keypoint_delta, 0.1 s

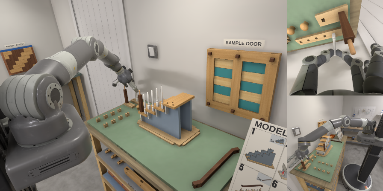R -117 515 1287, 43 86 27, -41 -9 91, 1, tips 0 -15 175, 30 112 167, 0 10 178, -30 111 167. Base. Camera 647, -4 41 91, 99 11 0

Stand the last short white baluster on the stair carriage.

R500482499498500505502500497t500511495i500492505m500482492r500492505 B500500500
